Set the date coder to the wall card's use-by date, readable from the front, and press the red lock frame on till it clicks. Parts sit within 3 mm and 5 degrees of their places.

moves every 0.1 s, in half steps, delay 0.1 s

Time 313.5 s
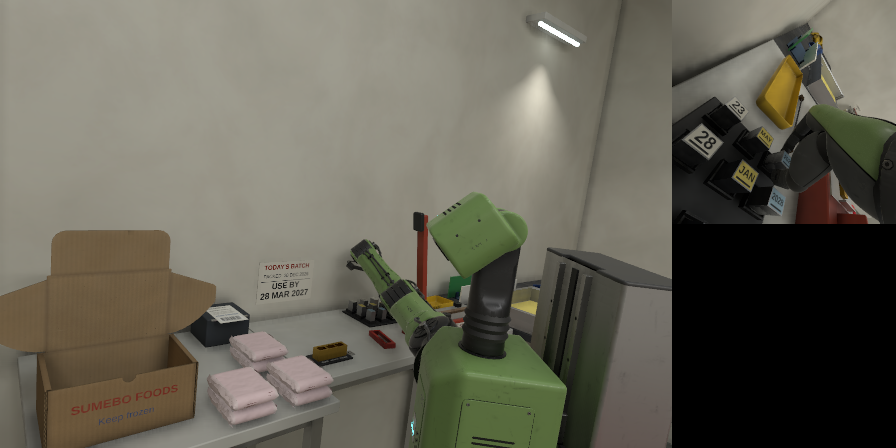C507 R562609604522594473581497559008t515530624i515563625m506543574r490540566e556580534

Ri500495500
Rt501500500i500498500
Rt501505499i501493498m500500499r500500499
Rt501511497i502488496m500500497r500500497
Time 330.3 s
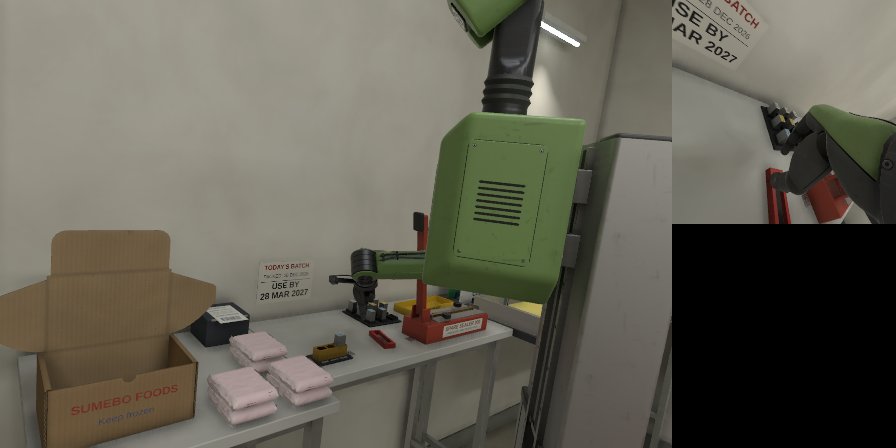C507 R533597559517596523509475596016t514525624i515569626m506544574r490540566e596544516

R497502573512532520500
R499502573510532520500
R501502570510530520500
R501500570510530520500
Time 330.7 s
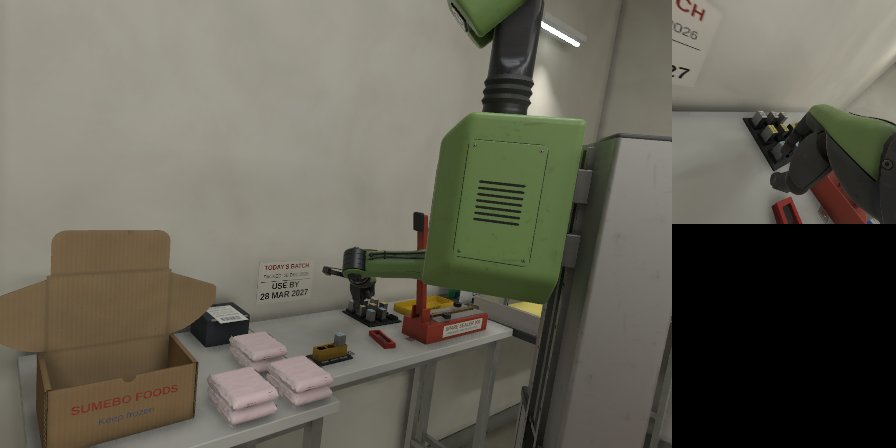C507 R532598575509596527535472589016t514525624i515569626m506544574r490540566e589545517

R503496570510530520500
R505496569510530522500
R507496569510530522500
R510498566508530523500
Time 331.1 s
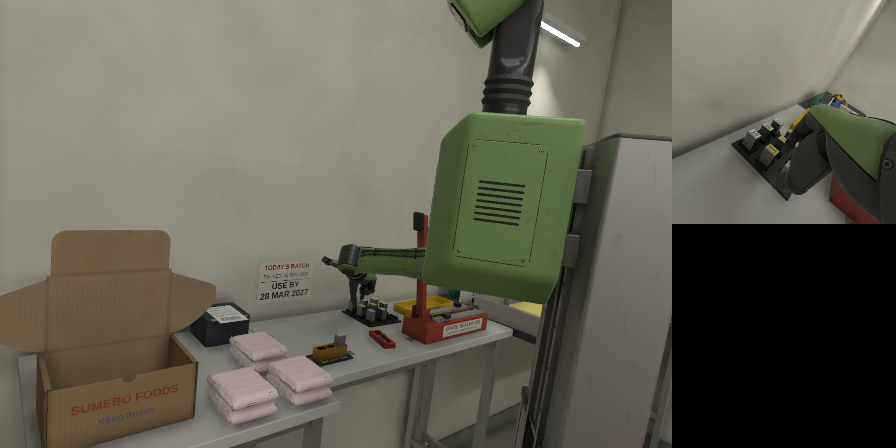C507 R532598590500595532559474577016t514525624i515569626m506544574r490540566e581546519

R509500562508530523500
R510500559508528523500
R518492564510526522500
R524486566512524520500
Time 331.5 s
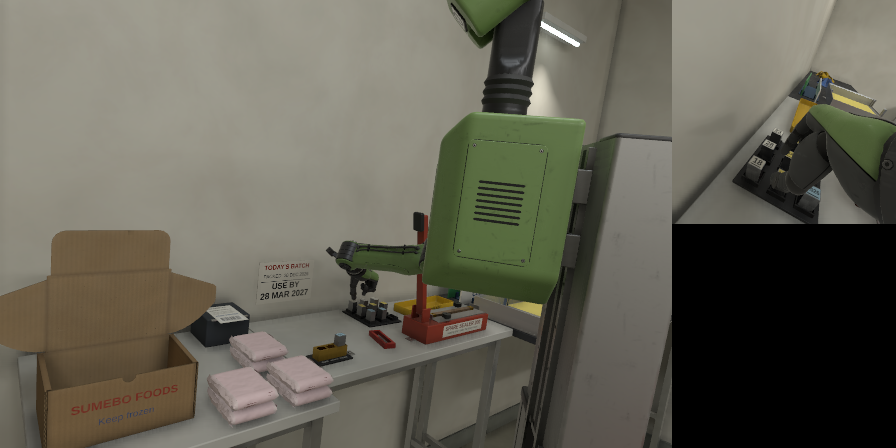C507 R534598604492592539577482561016t514525624i515569626m506544574r490540566e573544521

R527488561511516516500
R526498551508510514500
R519512532505504511500
R510524512500500506500
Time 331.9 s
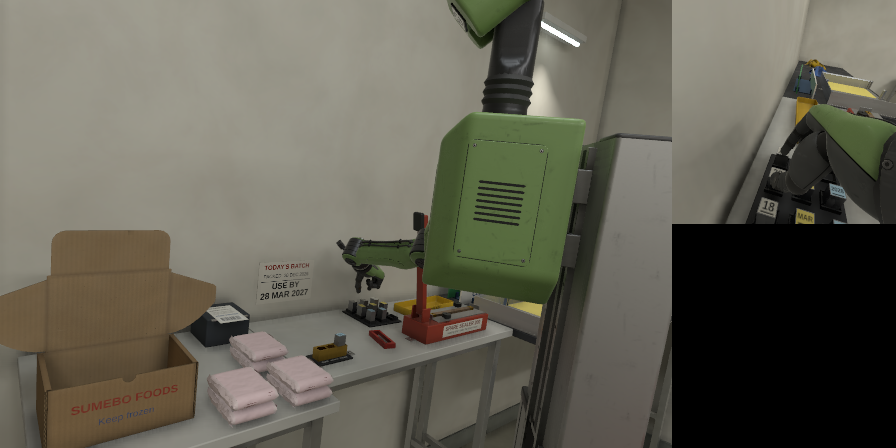C507 R539597615486589544584487553016t514525624i515569626m506544574r490540566e569542523

R502524501499498502500
R502518499499498502500
hold
R499502498
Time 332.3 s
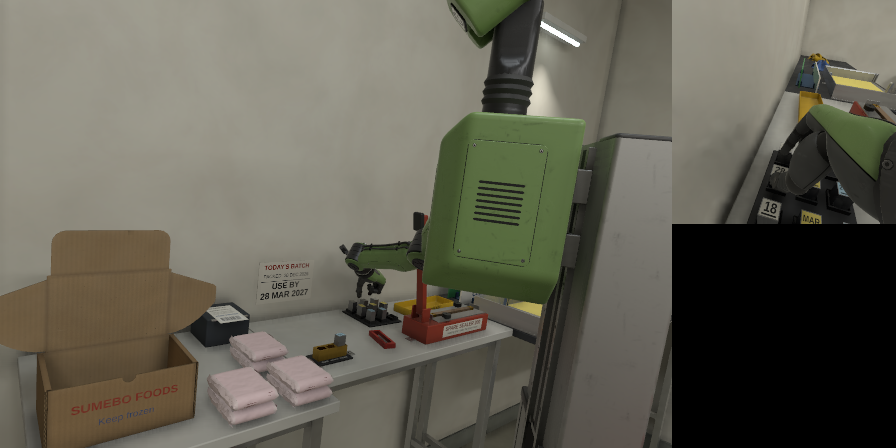C507 R539602616483589543584490554016t514525624i515569626m506544574r490540566e567542522

R499500498
hold
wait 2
R500510500499500502500
R500520500497498503500
